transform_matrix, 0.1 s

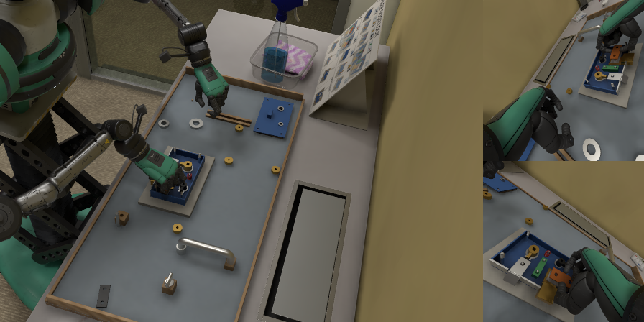R 412 -56 800, 1 10 -99, 100 1 1, 9, tips 18 29 107, 18 63 108, 6 44 64, -10 42 58, -22 41 52. L 440 191 861, -1 0 -100, -82 58 1, 16, tips 17 -25 107, 17 -69 108, 6 -43 74, -10 -40 66, -22 -39 59. Base. Camera 766 -883 1838, -13 68 -72, 96 27 8
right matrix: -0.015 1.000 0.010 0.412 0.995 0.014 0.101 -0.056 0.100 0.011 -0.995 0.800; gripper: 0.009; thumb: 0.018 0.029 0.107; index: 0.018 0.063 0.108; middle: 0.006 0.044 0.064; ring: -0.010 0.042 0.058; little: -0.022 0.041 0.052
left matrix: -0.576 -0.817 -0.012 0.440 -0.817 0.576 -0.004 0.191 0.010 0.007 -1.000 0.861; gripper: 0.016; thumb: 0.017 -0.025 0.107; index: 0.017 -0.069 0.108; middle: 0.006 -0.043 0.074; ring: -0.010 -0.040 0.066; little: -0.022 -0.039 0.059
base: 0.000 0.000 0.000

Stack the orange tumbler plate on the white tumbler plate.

right matrix: -0.014 1.000 0.001 0.412 0.987 0.013 0.162 -0.056 0.162 0.003 -0.987 0.797; gripper: 0.000; thumb: 0.018 0.032 0.105; index: 0.019 0.060 0.106; middle: 0.006 0.045 0.064; little: -0.021 0.040 0.053
left index: 0.017 -0.069 0.107; middle: 0.006 -0.044 0.074
